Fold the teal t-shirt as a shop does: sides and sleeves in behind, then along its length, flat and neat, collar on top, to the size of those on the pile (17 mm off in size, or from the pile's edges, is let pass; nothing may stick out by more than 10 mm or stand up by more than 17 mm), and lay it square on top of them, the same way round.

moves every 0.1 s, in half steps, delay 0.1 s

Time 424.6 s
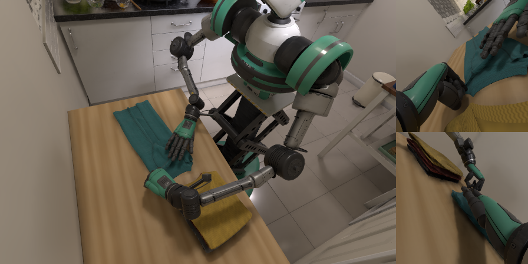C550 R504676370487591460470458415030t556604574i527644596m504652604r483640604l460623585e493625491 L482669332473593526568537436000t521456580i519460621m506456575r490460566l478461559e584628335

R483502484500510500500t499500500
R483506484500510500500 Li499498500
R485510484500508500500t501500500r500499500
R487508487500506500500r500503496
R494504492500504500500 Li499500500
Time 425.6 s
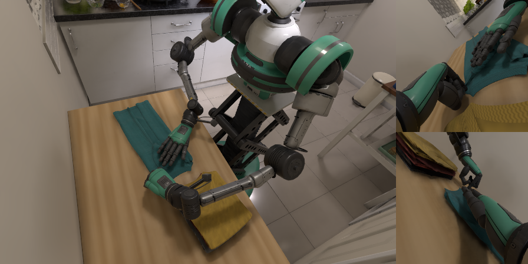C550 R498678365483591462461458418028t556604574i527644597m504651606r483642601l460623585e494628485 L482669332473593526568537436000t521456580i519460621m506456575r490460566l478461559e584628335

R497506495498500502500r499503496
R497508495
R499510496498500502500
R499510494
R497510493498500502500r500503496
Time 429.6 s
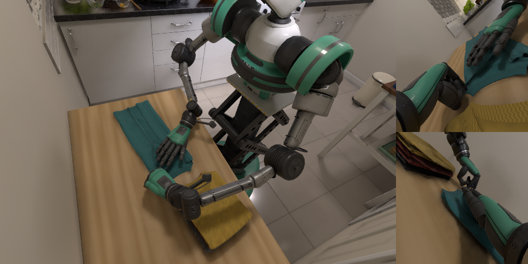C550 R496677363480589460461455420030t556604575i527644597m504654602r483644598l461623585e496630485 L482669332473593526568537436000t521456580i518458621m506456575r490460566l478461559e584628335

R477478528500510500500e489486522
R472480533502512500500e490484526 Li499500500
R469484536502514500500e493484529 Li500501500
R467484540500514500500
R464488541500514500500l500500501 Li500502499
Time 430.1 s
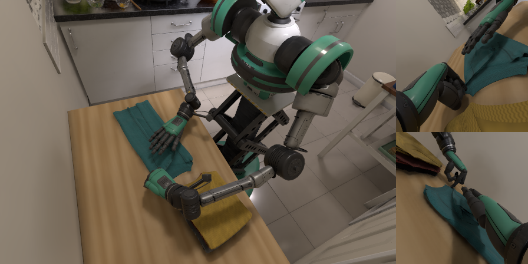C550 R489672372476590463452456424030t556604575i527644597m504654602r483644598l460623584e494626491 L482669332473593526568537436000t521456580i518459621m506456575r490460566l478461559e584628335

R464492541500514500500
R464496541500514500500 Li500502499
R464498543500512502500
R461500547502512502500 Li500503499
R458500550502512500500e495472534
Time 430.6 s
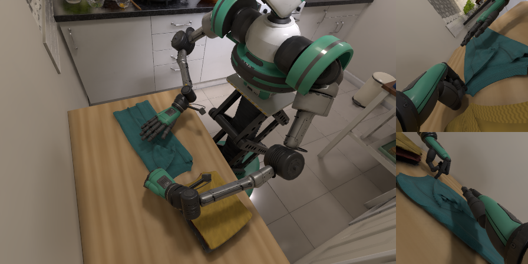C550 R479670384471589466444455431030t556604575i527644597m504654602r483644598l460623585e494622501 L482669332473593526567537436000t521456580i519459621m506456575r490460566l478461559e584628335

R458502552500512500500e494470536
R456504552500512500500e498470534
R458504550500512500500e501474531
R461502547500512500500
R466504542500510500500 L500504500i500501499
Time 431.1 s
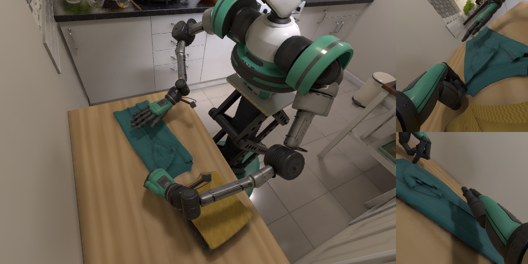C550 R467671398467589469436455438030t556604575i527644597m504654602r483644598l460623585e494615510 L482669332473593526567537436000t521456580i519460621m506456575r490460566l478461559e584628335

R467502536500508500500
R470506534502508500500 L500502500
R470506532502508500500 Li500501500
R473506531500506500500
R475508531500506500500
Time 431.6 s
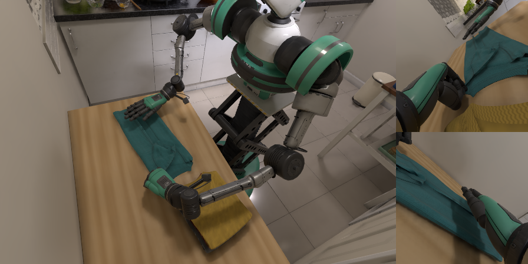C550 R459672408465589472431455443030t556604575i527644597m504654602r483644598l460623585e494610516 L482669332473593526568537436000t521456580i519460621m506456575r490460566l478461559e584628335

R475510527500506500500
R476508525500506500500
R479508522500504500500 Li499500500
R481510520502504500500 Li500499500
R486510517
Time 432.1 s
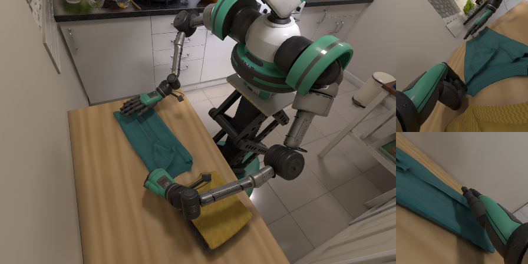C550 R453675415464589473429455446030t556604575i527644597m504654602r483644598l460623585e495606519 L482669332473593526568537436000t521456580i519460621m506456575r490460566l478461559e584628335

Li499498500
hold
hold
Li500500501
Li500501500
R498500498 L500502500i500501500
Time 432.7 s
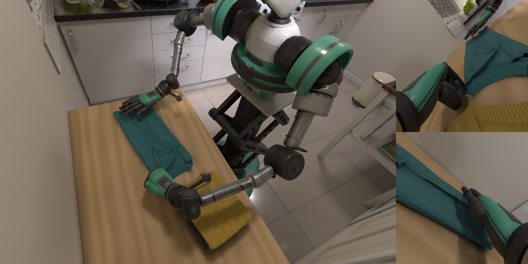C550 R451676417463589474428455446030t556604575i527644597m504654602r483644598l460623585e495606519 L482669332473593526568537436000t521456580i519459621m506456575r490460566l478461559e584628335

hold
hold
R500498500
hold
R500500500
R500504500
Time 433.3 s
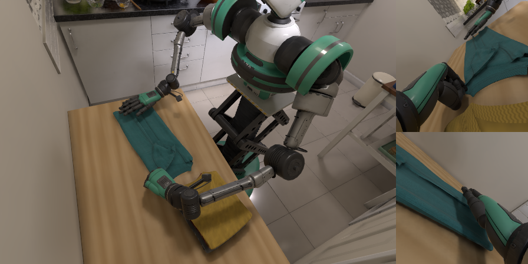C550 R451675416463589474428455446030t556604575i527644597m504654602r483644598l460623585e495606519 L482669332473593526568537436000t521456580i519460621m506456575r490460566l478461559e584628335

R500508502498500500500
R499512504 Li500499500
R501514504
R501514504
R501516506e498500498
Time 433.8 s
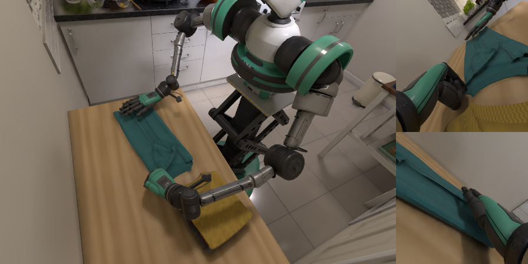C550 R451678417463589474429455447030t556604575i527644597m504654602r483644598l460623585e496607519 L482669332473593525568537436000t521456580i519460621m506456575r490460566l478461559e584628335

R499516506498500500500
R499514504 Li500501500
R500514502
R500510502
R500506502
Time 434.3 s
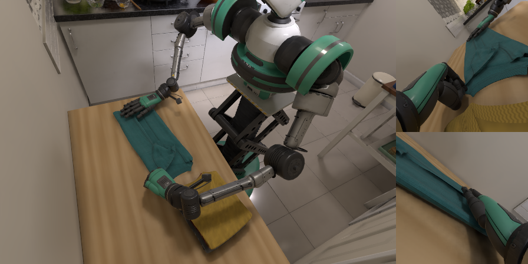C550 R451682418463589473429454447030t556604575i527644597m504654602r483644598l460623585e496608519 L482669332473593525568537436000t521456580i519460621m506456575r490460566l478461559e584628335

hold
hold
hold
R500502500
R500508500
R500512500
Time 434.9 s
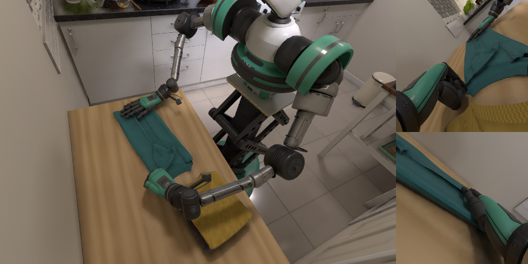C550 R451683419464589473429454447030t556604575i527644597m504654602r483644598l460623585e496608519 L482669332473593526568537436000t521456580i519460621m506456575r490460566l478461559e584628335

R500514500
R500514500 Li500499500
R500514500
R500514500
R500514500t500500499m500499500
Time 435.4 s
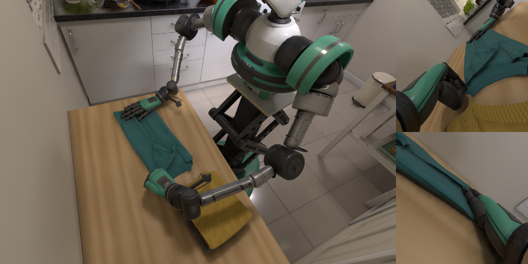C550 R451686418463589472429454447031t556604575i527644596m504654601r483645597l460623585e497610518 L482669332473593525568537436000t521456580i519459621m506456575r490460566l478461559e584628335

Rm500499500 Li500501500
Ri499499501m500499499
R502514502m500499499r499499502 Li500502499
Rm500499498 L498504500
hold
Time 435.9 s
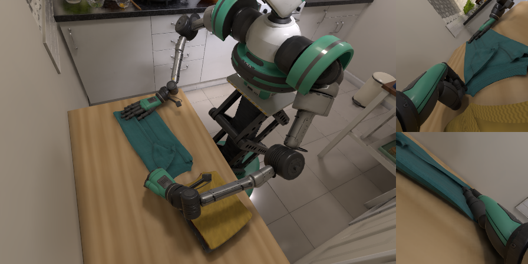C550 R451686418463588472429453447030t554604574i527644597m505654602r482646596l460623585e497610518 L482669332473593525567537436000t521456580i519460621m506456575r490460566l478461559e584628335

Rm499499497
Rt502499501i499499501m499499499r500498502l501500499
Rm500502498
Ri499498501m500503499
Ri500498501l500499499
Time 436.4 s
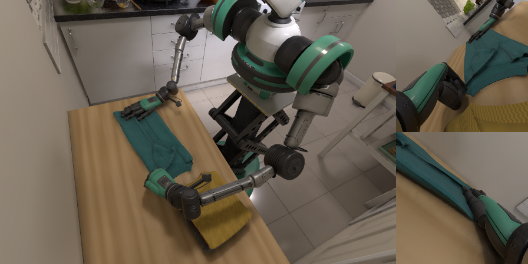C550 R451686418463589472429454447031t556604574i526644596m504655598r482646596l460622586e497610518 L482669332473593526567537436000t521456580i519460621m506456575r490460566l478461559e584628335

Rm500499503r500497502l500499499 Li500502499
Ri500499502m500497505l500499498
R502510500i500498503 L500500498
R502498500i500499502l499502495 L501490496i500503499
R502484500r500497503l500501497 L501482494
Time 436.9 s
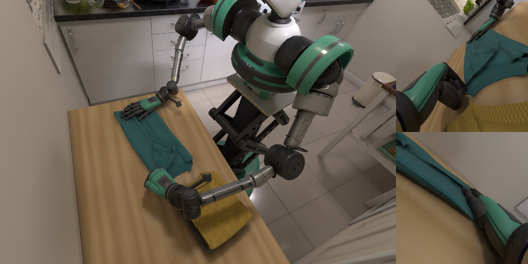C550 R451686418463589472429454447030t556604574i526643597m504654601r482645596l460621585e497610518 L482669332473593526568537436000t521456580i519461620m506456575r490460566l478461559e584628335

R500474500502500498500r500497504l500501500 L501474496i499497502
R500468500502500498500l500499503 L502474498498502498500i498493503
R500466500502500498500t499501500i500501499r500501500 L502474498i499493503
R498466500505500497500r500503498l500499502 L502474502i500498501
R496466501505496497500 L501474506498500498500
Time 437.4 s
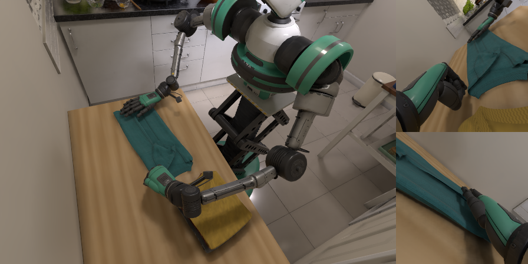C550 R451679418465590474428456446030t556604575i526643597m504653602r482643599l460622585e496606520 L483663331474593525567536435000t521456580i518454624m506456575r490460566l478461559e585627333

R491466502505490497500t501500500r500501499l500501500 L501474513i500498501
R485466505505484495500t501500500r500501498 L502472519497502497500
R478464505506480493500 L504470528497502497500
R474464506508476492500t501500500r500501498 L505470534497502495500
R472464506508472492500t501500500r500502497 L504472538497504495500
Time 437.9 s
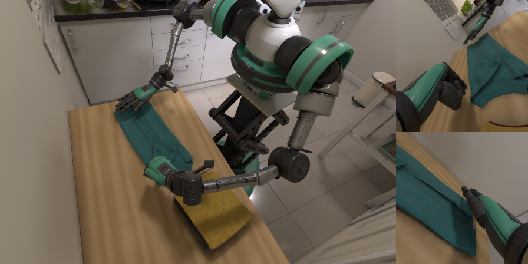C550 R447670420472593475433463435030t556604574i526643597m504653602r482643600l460623585e493597522 L483655336477595523568533434000t521456580i518453624m506456575r490460566l478461559e587626332

R472464506508470492500 L503474540497504495500
R474466506506472491500r500503497 L503476542497504497500
R477472503506474493500t498501500 L502482537497504497500
R479476501505478495500r500503497 L501484533
R482480500505478497500r500502497 L501486533498502498500
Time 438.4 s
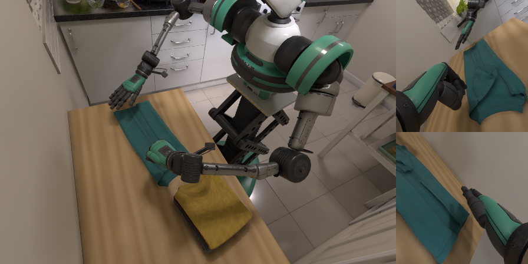C550 R441662421485596477450472418030t556604574i526643597m504653602r483645598l460623585e491587523 L484649346481596520566528431000t521456580i518453624m506456575r490460566l478461559e587626332

R484482498505478497500t501500500 L500490535498504498500
R484480497507478497500e486484489 L500490537498504498500
R484478497509474498500t499500500r500501498e485490484 L501488543497504497500
R483476494509470498500t497501500r500501498 L501488549497504497500
R485480495507468495500t496501500 L498490553497504497500
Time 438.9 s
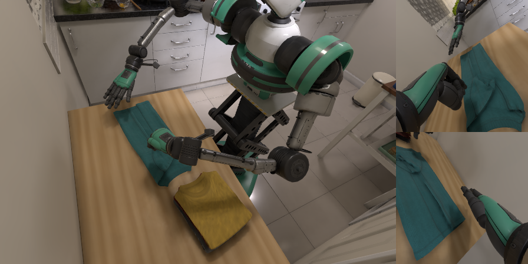C550 R436656421492598480469479407030t557603574i526643597m504653602r483643600l460623585e487583521 L484646356484597518565525428000t521456580i518453624m506456575r490460566l478461559e586626333

R485480495507468497500t499500500 L498492553497504497500
R485480495508470500500 L498490555498504498500
R485482495508470500500 L496492552498504498500
R487484495506470499500t501500500 L495494552498504498500
R487486495506472499500 L493494550498504498500
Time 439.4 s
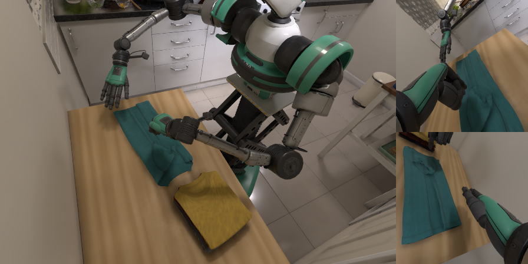C550 R433651419499599486496486401030t555604574i526643597m504653602r483642601l460623585e483585514 L484644370486598516563521425000t521456580i518453624m506456575r490460566l478461559e583627335

R489488495506474499500 L493496548497504497500
R491490496506474499500 L492498543497504497500
R491492496506474501500 L491498541
R491492496505476503500 L489498539498502500500
R493494496506476501500 L490498537498502500500
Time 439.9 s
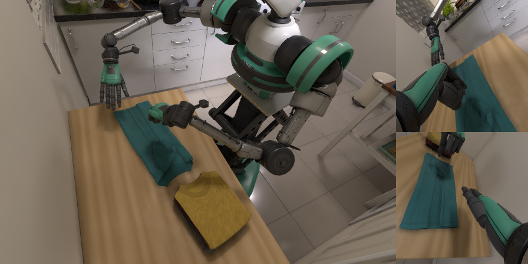C550 R430648418502600492521491403030t555604574i526643597m504653602r483642601l460623585e478587506 L482643382489598514561518423000t521456580i518453624m506456575r490460566l478461559e577627339

R493496496504476501500 L490500537498502498500
R493496496504478501500e488496471 L490500535498502498500
R492494498505480503500 L490500535
R494494499505478503500 L488500534498502500500
R497496497504478501500 L489500532
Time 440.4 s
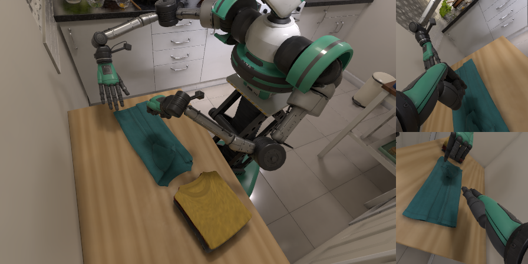C550 R428647418502600496541496409030t555604574i526643597m504653602r483642601l460623585e474587497 L479643392491599513560516421000t521456580i518453624m506456575r490460566l478461559e572628342

R495498497504480501500 L491500533e482494508
R495498497505480503500 L489500530498500500500e482486498
R498498498505480503500 L490500528e480482496
R500498498503484503500 L490500525e484488500
hold
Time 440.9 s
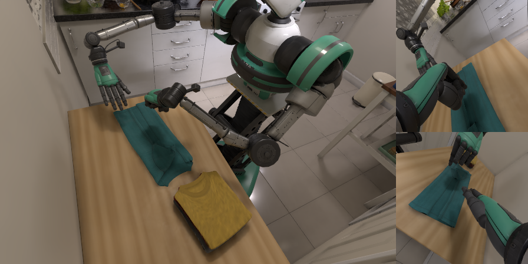C550 R427646417500600500558500418030t555604574i526643597m504653602r483642601l460623585e472587489 L476644400492599511559514421000t521456580i518453624m506456575r490460566l478461559e567625344

R500500500500498500500 L499500504500502500500
hold
L502500500500500500500
hold
hold
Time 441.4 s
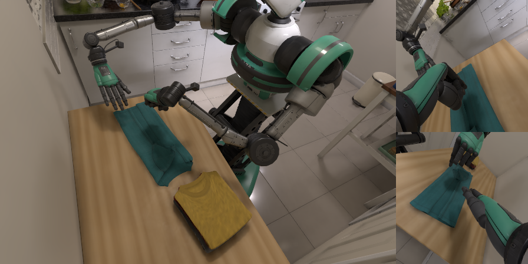C550 R427646417500600501559500420030t555604574i526643597m504653602r483642601l460623585e472587488 L476644401492599511559514420000t521456580i518453624m506456575r490460566l478461559e566624344

hold
hold
R500500502
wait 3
Lt500500501i499498501
Lt499500512i499488503m499500508r500501503l500500501
Lt497514535i499469505m498490530r500501519l500502511
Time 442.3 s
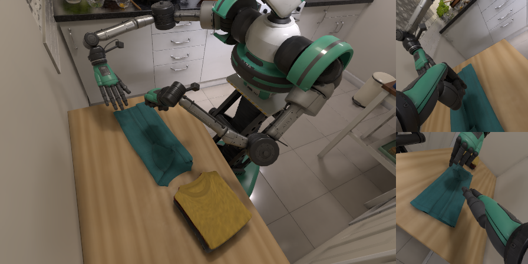C550 R427647417500600501559500420030t555604574i526643597m504653602r483642601l460623585e472587488 L476644401492599511559514420000t521456581i517451625m506456575r490460566l478461559e566624344

Lt495541542i501458502m498462546r498480547l499494534
Lt495551528i503461498m498441538r497445551l495464547
Lt497539508i504476497m500449518r498442533l493440532
L500498500t499520498i503486497m500474503r500455507l496444507
Lt500509498i502491497m500491499r500480498
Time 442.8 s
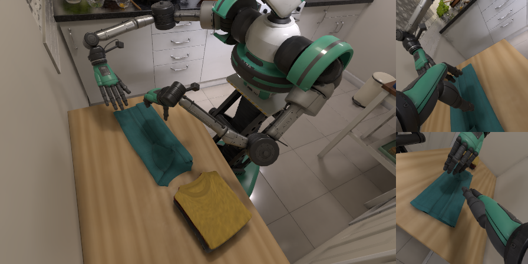C550 R427647417500600501559500420030t555604574i526643597m504653602r483642601l460623585e472587488 L476644401492599511559514420091t515506624i520401626m504398626r487408624l472416610e566624344

Lr500490498l500488494
hold
Rt501500500r499502498
Rt512491505i499495506m500497503
Rt523466521i497486514m500488511r501496503l501498502
Rt512436539i496471522m500472518r503486512l504494507
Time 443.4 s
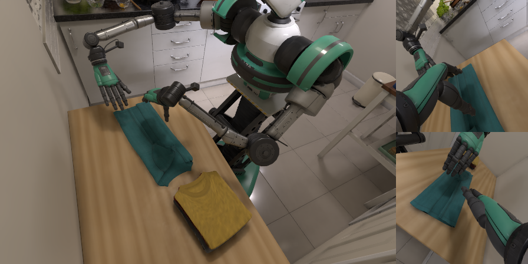C550 R427647417500600501559500420031t559602575i526642598m504653603r482643600l460623585e472587488 L476644401492599511559514420096t515512623i521398625m504393625r487393622l472398604e566624344

Rt476415544i496470519m500463517r504473518l507491510
Rt443421530m500473511r503477513l510485513
Rt451448511i499490505m500485505r502486507l507490509
Rt469473498i499494503m500491501r501488504
Rt488488497m500494500l501496503
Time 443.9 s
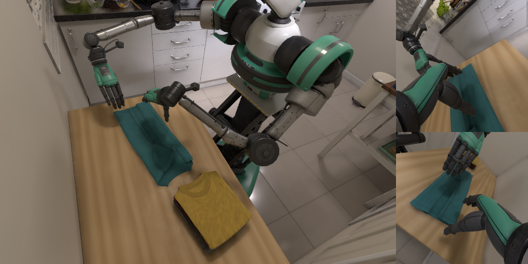C550 R427647417500600501559500420090t536506626i521609622m504614624r487616618l469610598e472587488 L476644401492599511559514420096t515512623i521398625m504393625r487393622l472398604e566624344

Rt493494498i500499500l501498501
Ri500501500
hold
hold
hold
